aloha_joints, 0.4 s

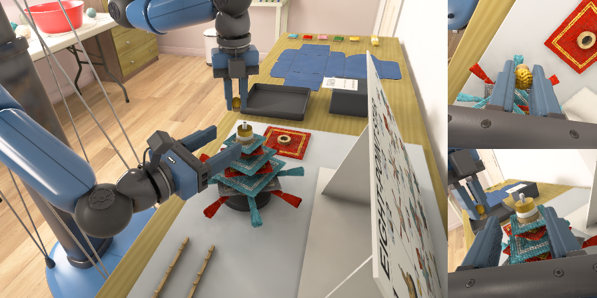R joints 13 2 67 96 -75 75, 509 -96 167, 49 87 0, 87 -48 -13, 54. L joints -19 12 93 0 -105 -48, 484 79 153, 0 -1 -100, 92 40 0, 21. Torso joints 816. Base. Camera 664 -502 473, -28 75 -59, 95 31 -6
[-0.325, 0.201, 1.626, 0.004, -1.825, -0.836, 0.23, 0.232, 0.031, 1.161, 1.676, -1.315, 1.312, 0.57, 0.816, 0.000, 0.000, 0.000]

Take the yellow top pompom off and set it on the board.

[-0.270, 0.139, 1.444, 0.000, -1.580, -0.893, 0.00, 0.365, -0.017, 1.135, 1.633, -1.441, 2.058, 0.13, 0.816, 0.000, 0.000, 0.000]
